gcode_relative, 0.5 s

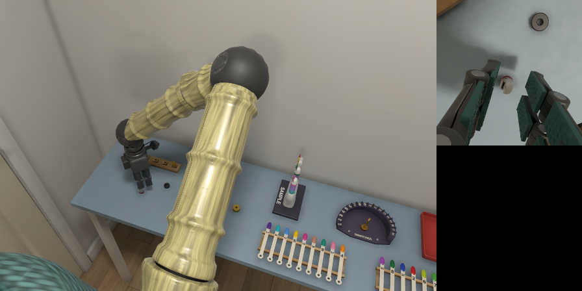R 669 -21 850, 1 0 -100, -87 -50 -1, 32. Base. Camera -42 -338 1824, 67 5 -74, 8 -100 0

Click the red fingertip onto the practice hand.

G91 G1 X-0.4 Y0.0 Z-35.8 A0.2 B0.3 C-1.7 S32.0
